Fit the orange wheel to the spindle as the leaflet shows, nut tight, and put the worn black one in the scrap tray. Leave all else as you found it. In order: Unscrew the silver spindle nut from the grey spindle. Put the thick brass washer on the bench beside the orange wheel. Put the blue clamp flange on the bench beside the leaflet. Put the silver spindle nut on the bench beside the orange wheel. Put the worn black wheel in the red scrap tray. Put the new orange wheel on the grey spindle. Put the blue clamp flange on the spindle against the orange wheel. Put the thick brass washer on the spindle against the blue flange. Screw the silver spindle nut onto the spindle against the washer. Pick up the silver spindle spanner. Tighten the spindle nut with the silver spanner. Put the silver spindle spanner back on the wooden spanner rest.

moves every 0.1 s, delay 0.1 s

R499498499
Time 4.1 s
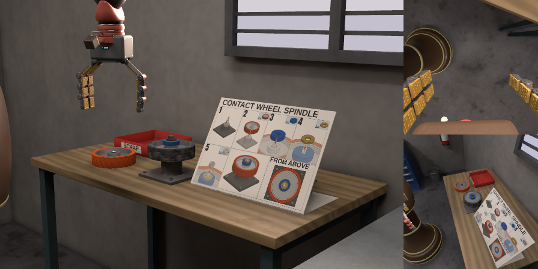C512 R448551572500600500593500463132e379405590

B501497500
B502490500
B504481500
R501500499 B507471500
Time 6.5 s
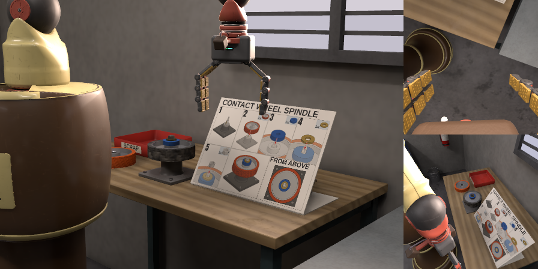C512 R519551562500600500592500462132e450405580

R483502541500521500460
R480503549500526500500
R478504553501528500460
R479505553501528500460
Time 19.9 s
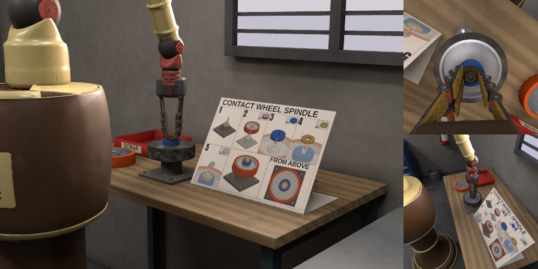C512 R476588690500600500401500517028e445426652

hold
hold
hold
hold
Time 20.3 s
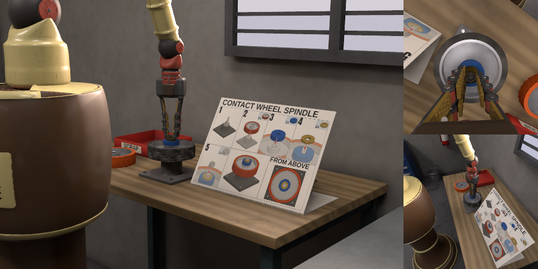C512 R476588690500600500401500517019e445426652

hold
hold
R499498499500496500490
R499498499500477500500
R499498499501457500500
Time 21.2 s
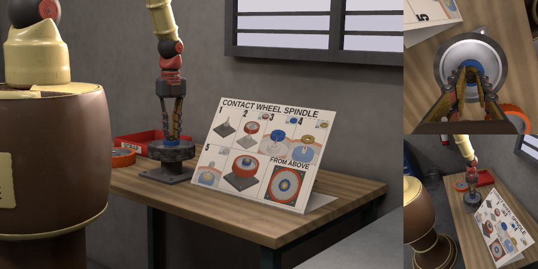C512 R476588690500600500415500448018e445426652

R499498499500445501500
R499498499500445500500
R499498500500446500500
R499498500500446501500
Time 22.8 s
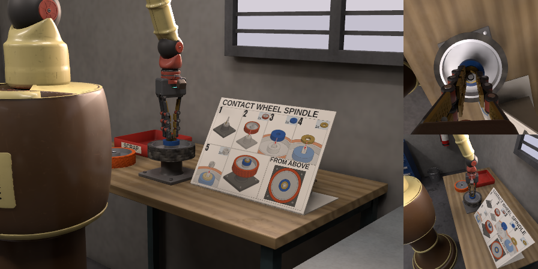C512 R476588689500600500581500559018e445426652

R499498500501446500500
R499498500501445500500
R499498500500445500500
R499498500500449500500
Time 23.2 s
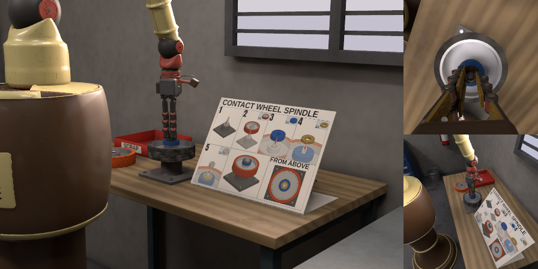C512 R476588689500600500513500599018e445426652

R499498500501468500500
hold
hold
R499498500500500500500
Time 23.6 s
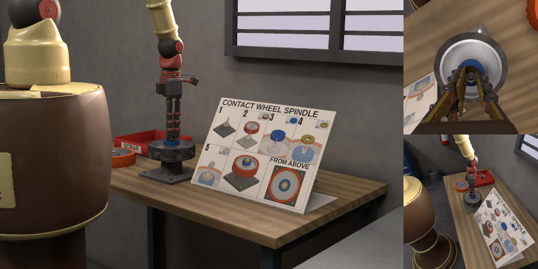C512 R476588689500600500465500594018e445426652

hold
hold
R499498500500500500510
R499498500500500500509
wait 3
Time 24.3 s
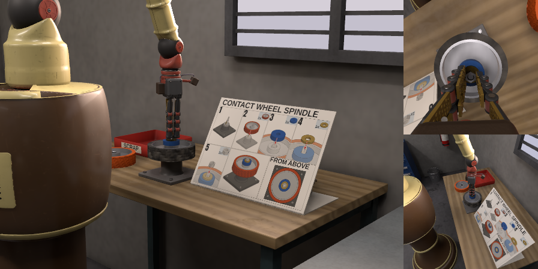C512 R476588690500600500465500594020e445426652

hold
R498499498500504500500
R499498498500523500500
R499498499500543500500
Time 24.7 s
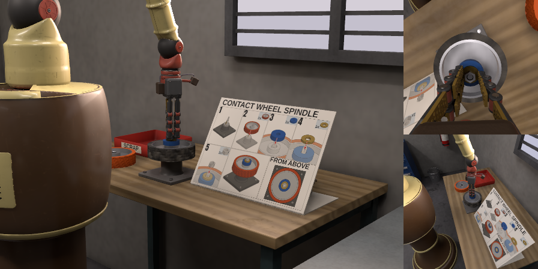C512 R476588690500600500471500596027e445426652

R499498499500552500500
R499499499500554499500
R499499499500555499500
R499498499500555500500
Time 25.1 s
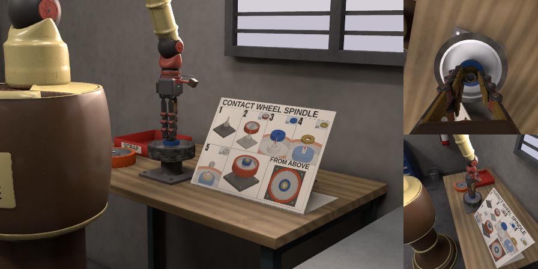C512 R476588690500600500545500589027e445426652

R500498499500554500500
R500498500500554499500
R499499499500554499500
R499498499500555500500
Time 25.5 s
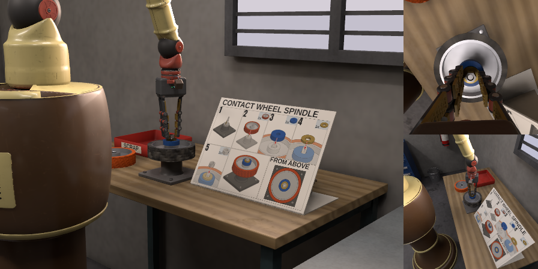C512 R476588690500600500595500530027e445426652

R499498499500555500500
R500498500500554500500
R499499499500554500500
R499499499500555500500
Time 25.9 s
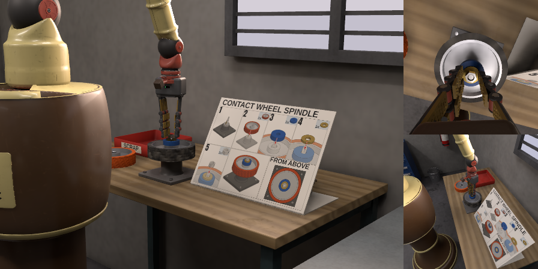C512 R476588690500600500588500452027e445426652

R499498499500555500500
R499498499500554500500
R499498499500554500500
R499499499500554499500
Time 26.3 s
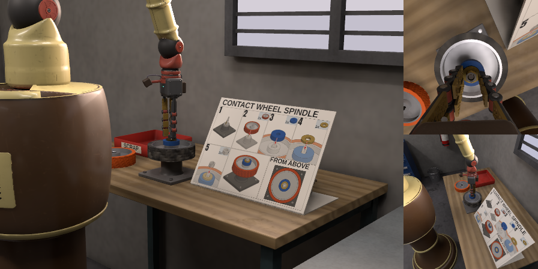C512 R476588690500600500526500403027e445426652

R499498499499554499500
R499498499500554500500
R500498500500555500500
R499499499500555500500
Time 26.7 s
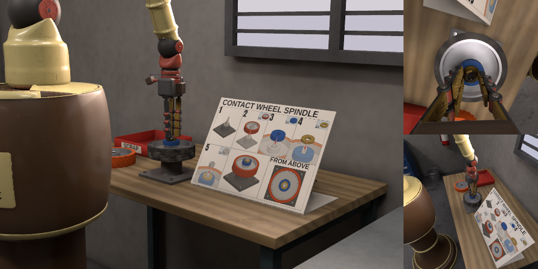C512 R476588690500600500448500414027e445426652

R499499499500554500500
R499498499500554499500
R499498499500555499500
R499498500500551500500
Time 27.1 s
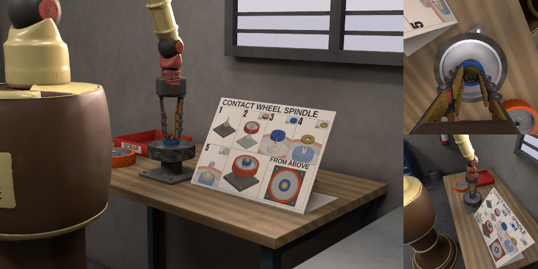C512 R476588690500600500402500478027e445426652

R499499499500532500500
hold
hold
R499498500500500500485
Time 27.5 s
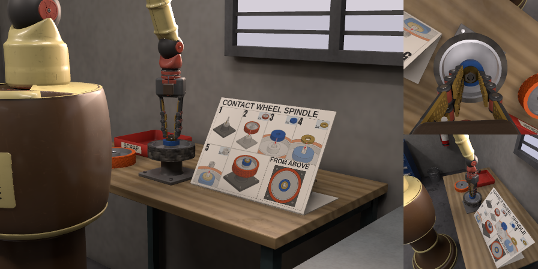C512 R476588690500600500401500517027e445426652

hold
hold
hold
hold
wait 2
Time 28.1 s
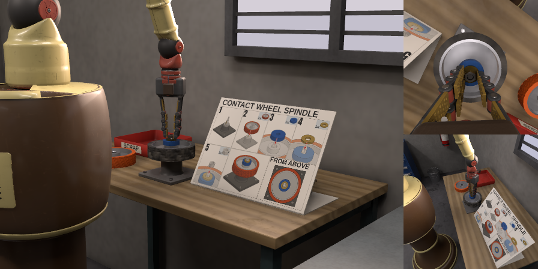C512 R476588690500600500401500517020e445426652

hold
hold
hold
R499498499500496500490
R499498499500478500500
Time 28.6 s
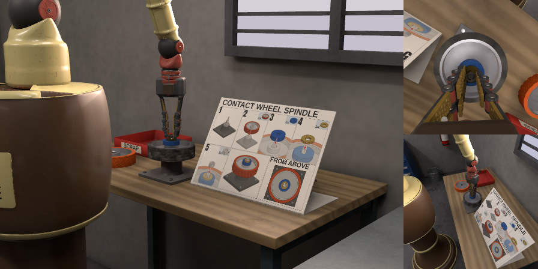C512 R476588690500600500401500517019e445426652

R499498499500458500500
R499498499500448500500
R499498499501445501500
R499498499501445501500
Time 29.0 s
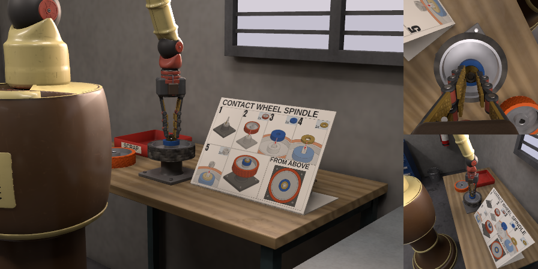C512 R476588690500600500406500466018e445426652

R499498499500446500500
R499498499500446500500
R500498499500446500500
R500498499500445500500
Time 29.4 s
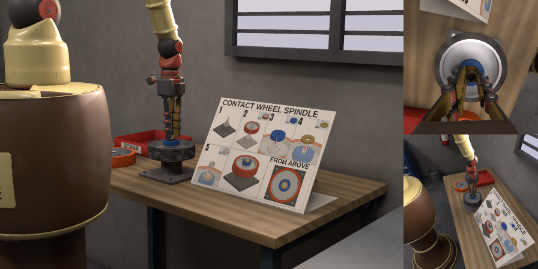C512 R476588690500600500459500409018e445426652

R500498499500445500500
R500498500500446500500
R500498500500446501500
R500498500500445501500
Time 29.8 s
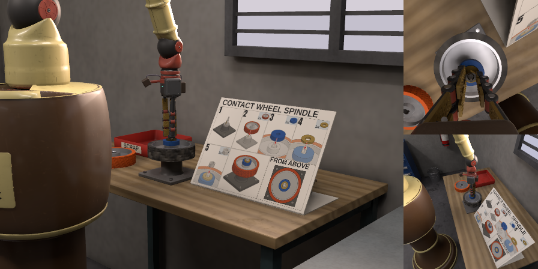C512 R476588689500600500538500407018e445426652

R500498500500445500500
R500498500501446500500
R499498500501446500500
R499498500501445500500
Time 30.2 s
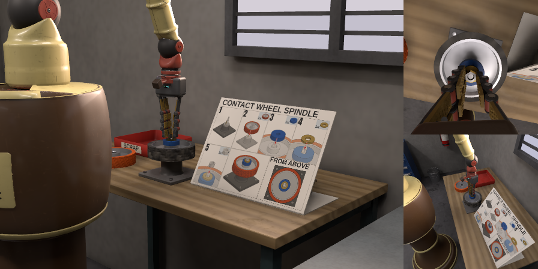C512 R476588689500600500593500463018e445426652

R499498500500445500500
R499498500500446500500
R499498500501446500500
R499498500501445501500
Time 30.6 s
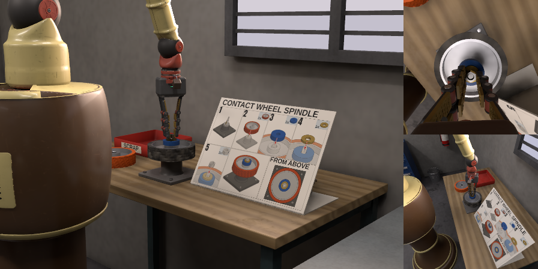C512 R476588689500600500591500542018e445426652

R499498500500445501500
R498498500500446500500
R498498500501446500500
R498498500501445500500
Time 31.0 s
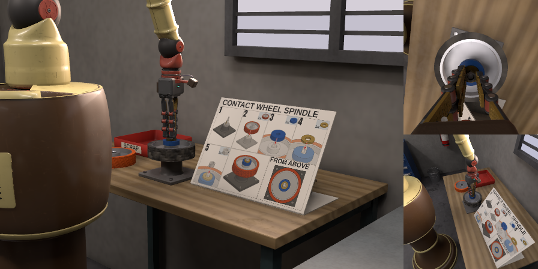C512 R476587689500600500533500594018e445426652

R498498500500449500500
R498498500500468500500
hold
R498498499500498500500
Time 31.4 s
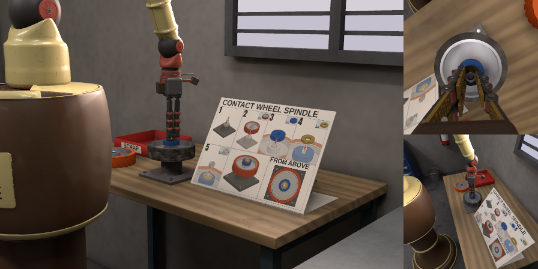C512 R476587690500600500467500594018e445426652

hold
R498498499500500500510
R498498499500501500509
hold
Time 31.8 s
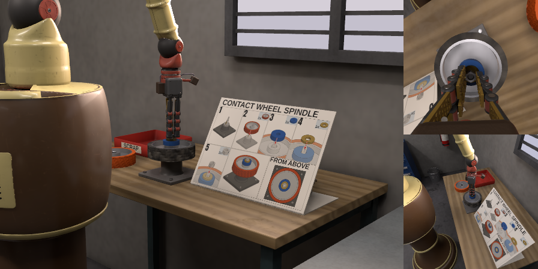C512 R476587690500600500465500594018e444426652

hold
hold
hold
R500499500500503500500
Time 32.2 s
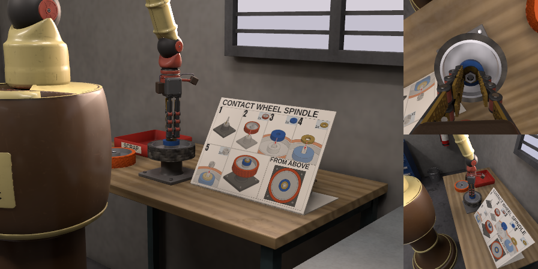C512 R476587690500600500465500594027e444426652

R500499500500521500500
R499499499500540500500
R499498498500550500500
R499498499500551500500
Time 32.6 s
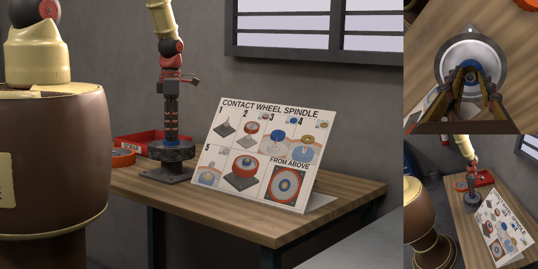C512 R476588690500600500504500600027e445426652

R499498499500551499500
R499499499500552499500
R499499499500552500500
R499498500500551500500
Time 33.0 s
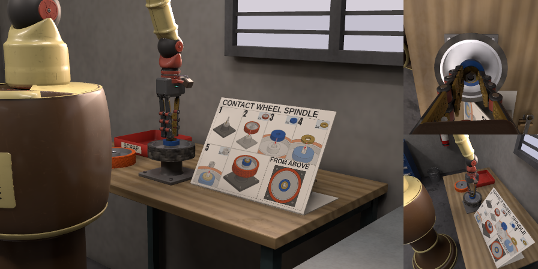C512 R476588690500600500572500569027e444426652

R500498500500551500500
R499498499500552499500
R499499499500552499500
R499498499500551500500
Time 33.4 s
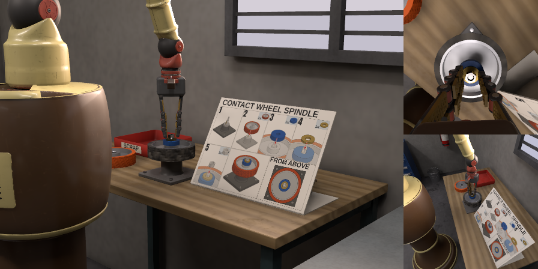C512 R476587690500600500600500500027e444426652

R499498499500551500500
R499498499500551500500
R499499499500551500500
R500499499500552500500
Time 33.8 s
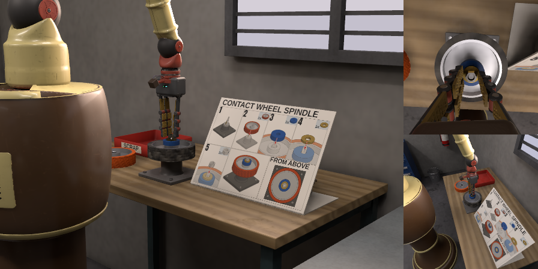C512 R476587690500600500573500432027e444426652

R499499499500552500500
R499498499500551500500
R499498499500551500500
R499498499500552500500
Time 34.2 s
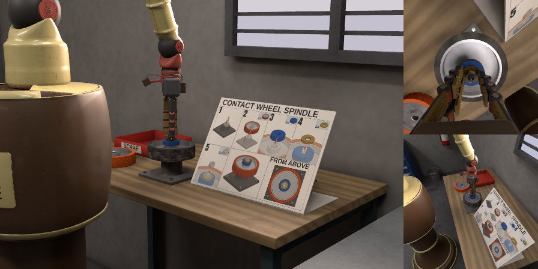C512 R476587690500600500506500400027e445426652

R499498499500552500500
R499498499500548499500
R500498499500530499500
R499499500500511500500
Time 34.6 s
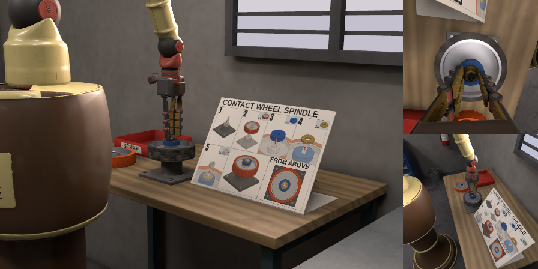C512 R476587689500600500439500421027e444425652

R499499500
R499499499500500500485
hold
R499498499
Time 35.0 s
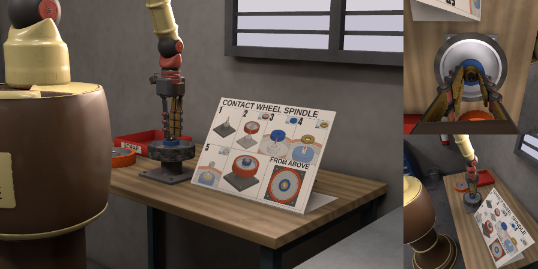C512 R476588690500600500436500423027e445426652

hold
hold
hold
hold
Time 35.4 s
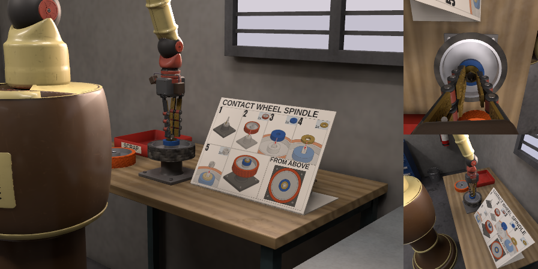C512 R476587690500600500436500423019e444426652

hold
R499498499500496500490
R499498499500477500500
R499498499500457500500
R499498499500447500500
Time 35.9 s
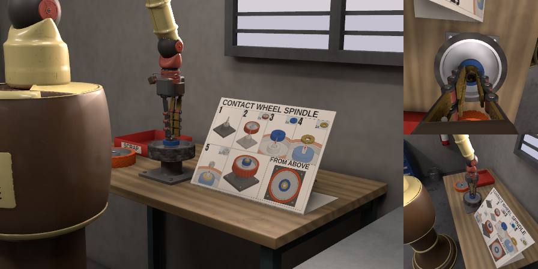C512 R476587690500600500447500415019e444426652

R500498499500446501500
R500498500500446501500
R500498500500445500500
R499497500500445500500
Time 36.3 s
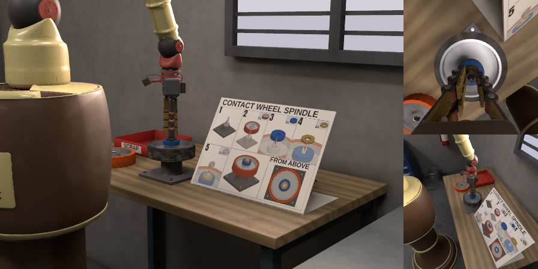C512 R476587689500600500523500403018e445426652

R500497500500445500500
R499497500500445500500
R499497500501446500500
R499497500501446500500
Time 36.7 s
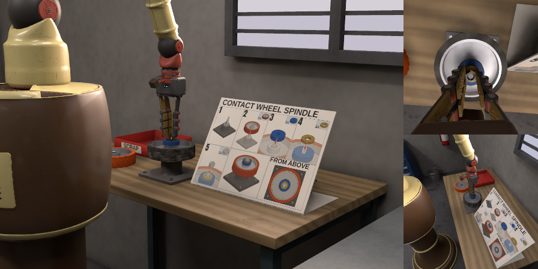C512 R476587689500600500586500450018e444426652

R499497500500445500500
R499497500500445500500
R499497500500445501500
R499497500500445501500
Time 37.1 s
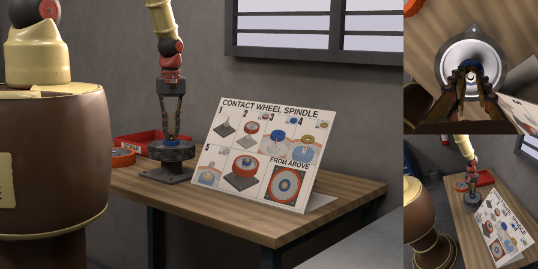C512 R476587689500600500596500528018e444425652

R499497500501446500500
R499497500501446500500
R498497500500445500500
R499497500500445500500
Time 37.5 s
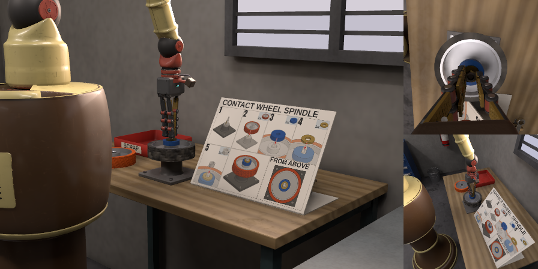C512 R476587689500600500547500588018e444425652

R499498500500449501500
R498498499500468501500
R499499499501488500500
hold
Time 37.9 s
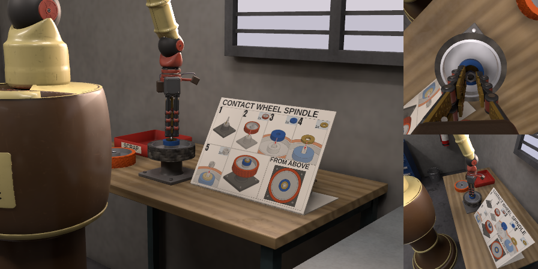C512 R476587690500600499481500598018e444425652

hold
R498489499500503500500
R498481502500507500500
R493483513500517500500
